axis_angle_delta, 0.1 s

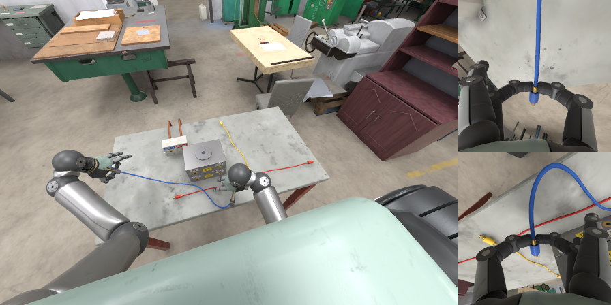R 391 -121 83, 21 -1 -98, 38 92 7, 3, tips 0 -13 127, 23 86 142, 0 8 128, -23 77 145. L 607 394 135, 37 -6 -93, -78 52 -34, 3, tips 0 12 127, 23 -80 144, 0 -8 129, -23 -80 145. Base. Camera 124 -19 777, 55 -16 -82, -28 -96 0

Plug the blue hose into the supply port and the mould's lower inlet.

right position: 0.0 -0.2 0.0; gripper: 0.0; thumb: 0.0 1.5 -1.0; index: 0.0 0.0 0.0; middle: 0.0 -2.4 -1.7; ring: 0.0 0.0 0.0
left position: -0.1 -0.2 0.1; gripper: 0.0; thumb: 0.0 -1.6 -1.0; index: 0.0 0.0 0.0; middle: 0.0 2.5 -1.8; ring: 0.0 0.0 0.0
base: 0.3 0.5 -0.7
